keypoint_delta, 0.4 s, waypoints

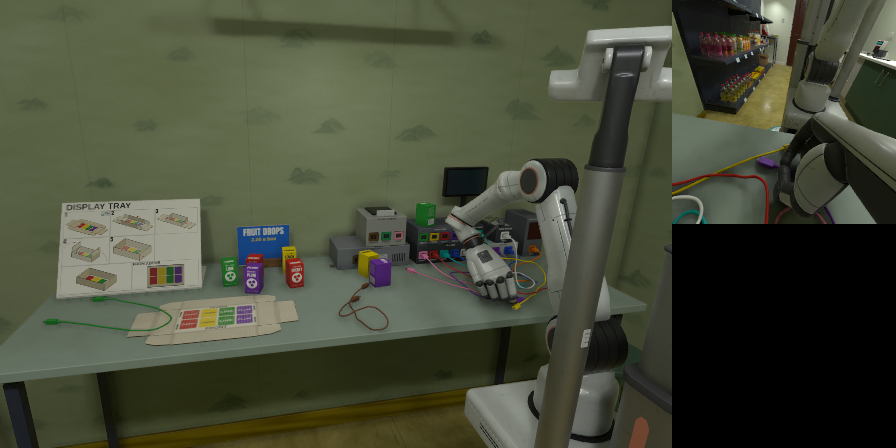R 544 571 1151, 42 91 0, 2 -1 -100, 0, tips 24 57 155, 26 75 157, 9 64 89, -15 61 80, -31 59 72. Base. Camera 1391, 0 27 96, 100 -1 0

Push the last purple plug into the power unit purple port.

R493501502499500500499500500t501511494i502491495m500500500r500500500l501500500 B500500500
